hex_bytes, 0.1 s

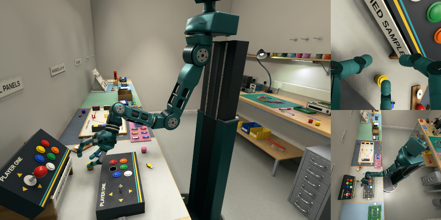R -317 453 632, -67 72 -17, -56 -34 76, 51, tips 0 -34 152, 29 17 152, -29 17 153. Base. Camera 553, 1 33 94, 100 -4 0

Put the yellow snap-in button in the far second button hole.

7818938427CB7CD849A6D800800800800800800800800800800800800
